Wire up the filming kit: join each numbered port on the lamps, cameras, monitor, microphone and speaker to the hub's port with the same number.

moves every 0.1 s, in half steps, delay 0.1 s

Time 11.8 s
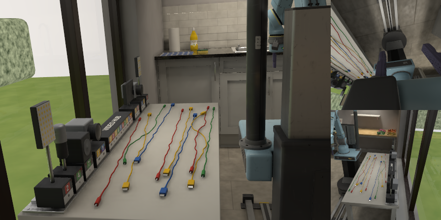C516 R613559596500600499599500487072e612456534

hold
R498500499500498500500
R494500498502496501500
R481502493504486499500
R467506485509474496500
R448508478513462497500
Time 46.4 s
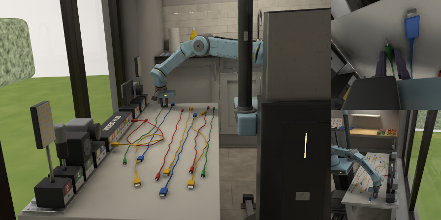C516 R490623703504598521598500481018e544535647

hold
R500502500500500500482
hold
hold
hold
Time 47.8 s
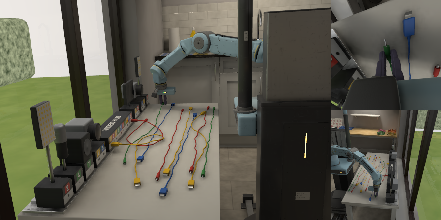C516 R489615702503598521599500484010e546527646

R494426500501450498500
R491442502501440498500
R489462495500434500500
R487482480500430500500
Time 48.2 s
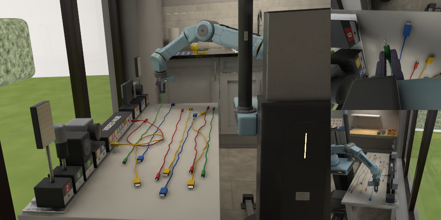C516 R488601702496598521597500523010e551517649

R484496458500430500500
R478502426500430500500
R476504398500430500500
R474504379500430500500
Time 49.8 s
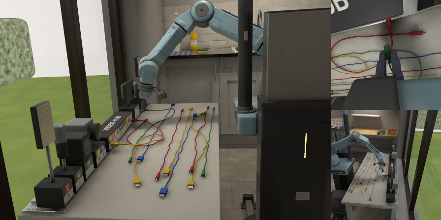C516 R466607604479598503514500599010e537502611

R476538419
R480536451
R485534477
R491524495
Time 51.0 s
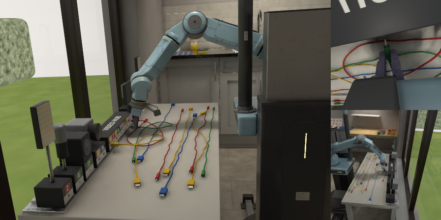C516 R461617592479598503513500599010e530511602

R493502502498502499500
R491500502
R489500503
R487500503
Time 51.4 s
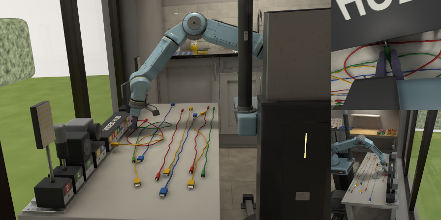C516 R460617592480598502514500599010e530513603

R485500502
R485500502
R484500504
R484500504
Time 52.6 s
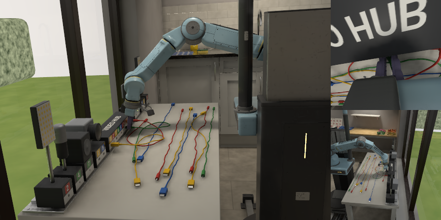C516 R455617593480598502514501599010e528517603

R504500501
hold
hold
R504500501500500500510
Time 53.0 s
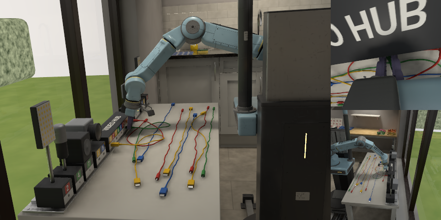C516 R455617593479598502514501599010e528516603

R504500501500500500508
hold
hold
R502494501
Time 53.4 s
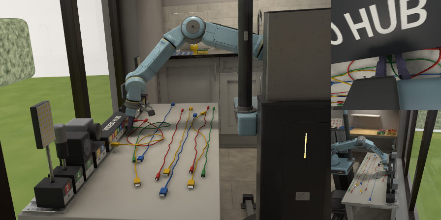C516 R455617593479598502514501599018e529516603

R504484501
R507470496500498500500
R512458485500492500500
R517458461501478498500
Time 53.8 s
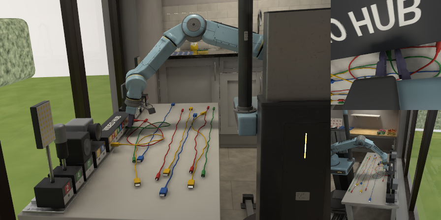C516 R457611591479598502511501599018e531511603

R522468433502462499500
R526482410500448500507
R527496398500438500500
R527504393500434500500
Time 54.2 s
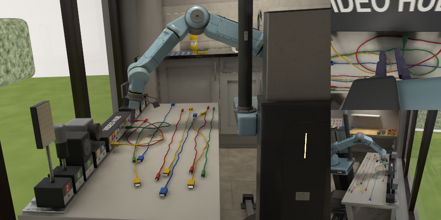C516 R462606573480598495474500597025e532506600

R528506389500434500500
R527504393500436500500
R527506391500434500500
R527506391500434500500
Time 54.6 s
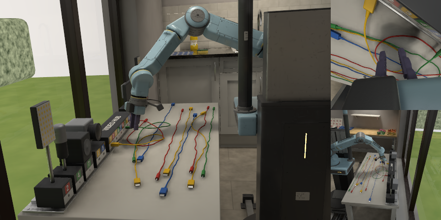C516 R467607552484598487435500576025e530509593

R529506392500434500500
R527508398500438500500e485534465
R525512405500442500500e485538465
R519516429500454500500
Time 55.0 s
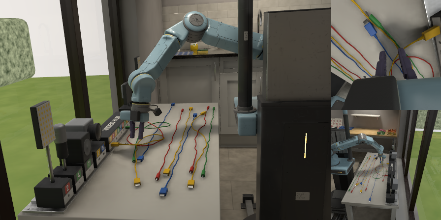C516 R473609529493598481407500537025e527516585

R511520458500472500500
R505520481498488499500
R502516494
R501508498
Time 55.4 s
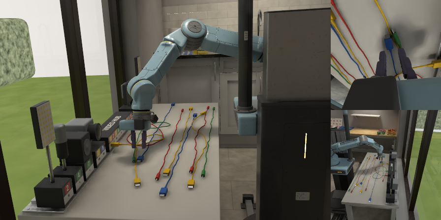C516 R476613521497598479402501519025e525521582

R500504500
hold
hold
hold
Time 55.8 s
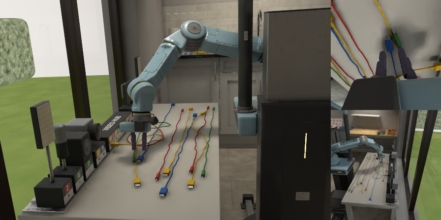C516 R476614521496598479402500519025e525521582

R502506507500498500500
R506514516
R507526520500498500500
R506534518
R503530511
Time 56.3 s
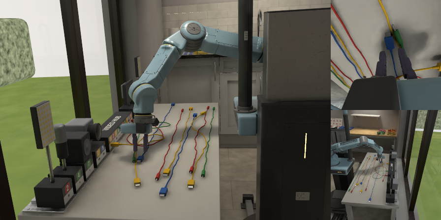C516 R477618524497598479402500518025e524523585

R501520502
R500510492
R498502485
R496498484
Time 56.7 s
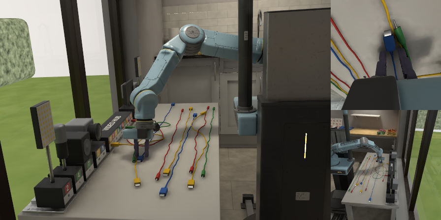C516 R477622524497598479402500518025e524525583

R497500487
R498500491
hold
hold
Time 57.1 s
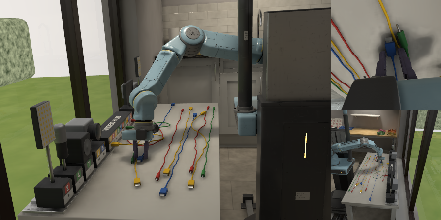C516 R476622522497598479402500518025e524526582

R500500500500500500475
hold
hold
hold
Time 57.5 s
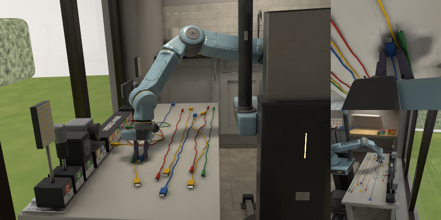C516 R476622522497598479402500518018e524526582

hold
hold
hold
hold
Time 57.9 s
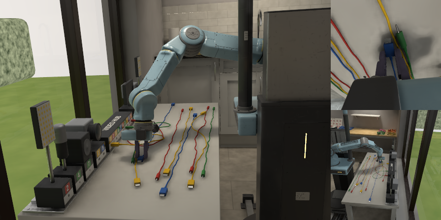C516 R476622522497598479402500518018e524526582

R500488500
R500470500
R496448501500506500500
R489434503500514500500
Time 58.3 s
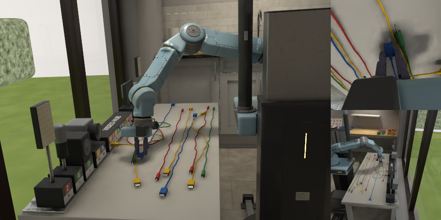C516 R476613522496598479402500521017e525521582

R474428503500532500500
R463428507500552500500
R460446512500562500500
R461464523500568500500
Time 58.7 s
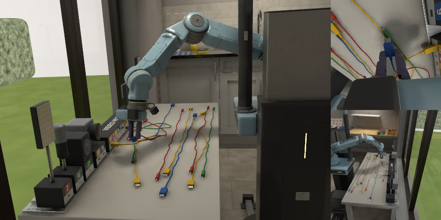C516 R469601523489598482415500552017e528512580

R465486553500570500500
R468498582500570500500
R471510602500570500500
R476518605500570500500e504492530
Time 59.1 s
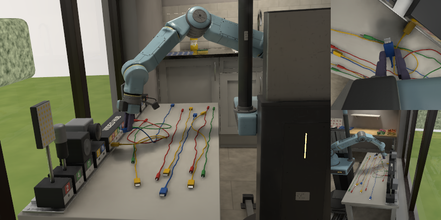C516 R462600539482598490453500588017e530508582

R485528610500570500500
R494538608500568500500
R499542605500558500500
R501542598500544500500
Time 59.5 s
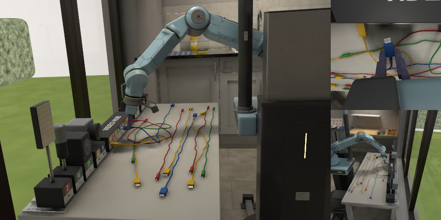C516 R460609566479598501506500600017e530508588

R499542574500526500500
R494536544
R493524519
R494514507502500501500
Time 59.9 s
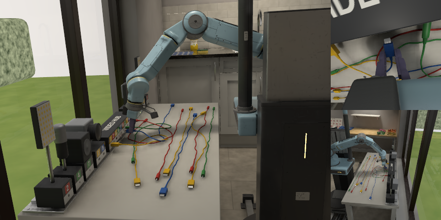C516 R459615574479598502513500599017e528512592

hold
hold
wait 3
R498500499
R496502499499500498500
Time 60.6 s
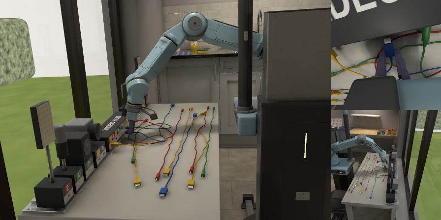C516 R459616574479598503513500599017e528513592

R494502500
R491500502
R487500501
R485500502
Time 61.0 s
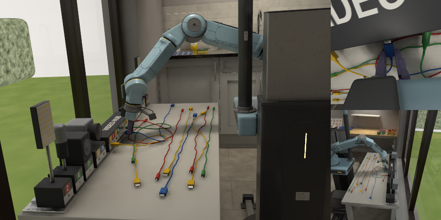C516 R457616574480598503513500599017e527515592

R485500502
R487500503
R485500502
R482500504
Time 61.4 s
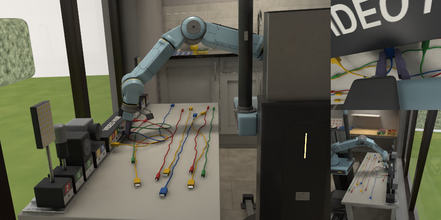C516 R455616575481598502514500599017e527517592

R481502503
hold
hold
R491500502
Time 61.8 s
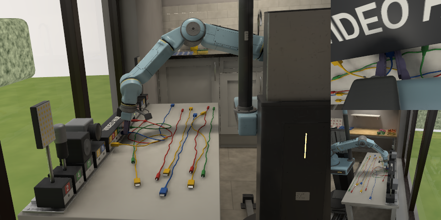C516 R454616575481598503514500599017e526518592

R498500501
R502500501
hold
hold
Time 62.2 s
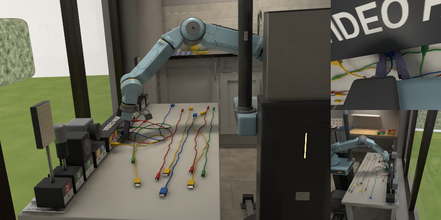C516 R454616575480598502513500599017e527517592

R502500501500500500510
R502500501500500500507
R502500501
hold
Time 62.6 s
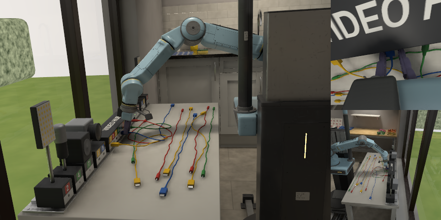C516 R454616575480598502513500599025e527517592

R502498501
R504488501
R507476498
R513464491500494500500
R520458480500486500500
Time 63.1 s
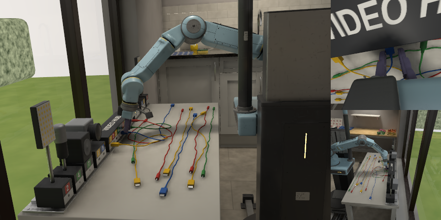C516 R455612574480598502513500599025e528512592

R534464459500470500500
R548476436500452500493
R554490421500440500500
R558500416500434500500
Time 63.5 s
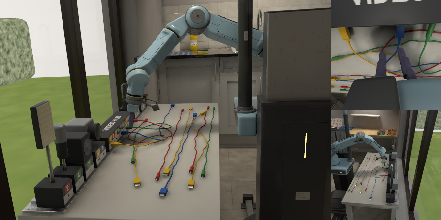C516 R463606564480598497485500599018e532504592

R560506415500432500500
R560508415500432500500e500500494
R558508414500434500500e498504493
R560506415500432500500e495508488
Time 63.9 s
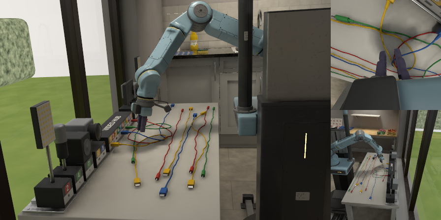C516 R476607545484598487438500578018e532503590

R560506417500432500500
R560508417500434500500
R556508422500438500500
R549504432500446500500
